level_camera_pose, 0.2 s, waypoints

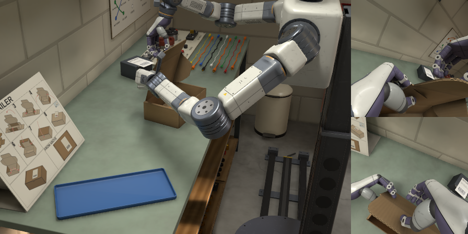R -50 599 1667, 29 87 -39, -85 42 33, 38, tips 15 21 124, 21 74 126, 4 74 126, -12 76 122, -28 78 109. L -81 678 1625, 33 34 88, 93 2 -36, 3, tips 10 -26 124, 19 -43 122, 6 -46 125, -12 -52 120, -27 -55 110. Base. Camera 1704, 1 47 88, 100 -1 0
R487650667529587461415542533038t500500500i500500500m500500500r500500500l500500500 L480670656533534588593502464003t500500500i500500500m500500500r500500500l500500500 B500500500

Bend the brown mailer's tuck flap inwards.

R487650667529587461415542532050t497489500l500499499 L477671657532534588594501465000t501468489i501504498m499505497l500506498
